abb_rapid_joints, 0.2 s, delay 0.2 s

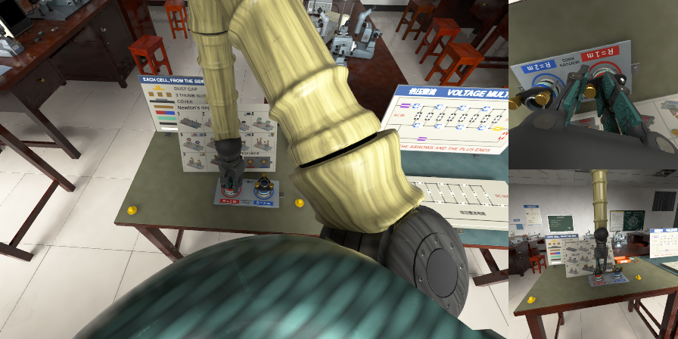R joints 123 7 -3 126 21 2 42, 537 -281 83, -1 0 -100, 94 34 -1, 23. Torso joints 809. Base. Head -38 54. Camera 108 -48 834, 47 -36 -81, -62 -79 0
MoveAbsJ [123.4,6.5,-3.5,125.5,20.5,2.2,42.0], vmax, fine, tool0;
g_MoveTo 23.3;
Set_torso [808.6];
Set_base [0.0,0.0,0.0];
Set_head [-38.0,53.7];

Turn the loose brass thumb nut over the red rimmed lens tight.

MoveAbsJ [123.6,7.8,-4.1,126.0,19.8,2.6,41.3], vmax, fine, tool0;
g_MoveTo 22.8;
Set_base [0.1,0.0,0.0];
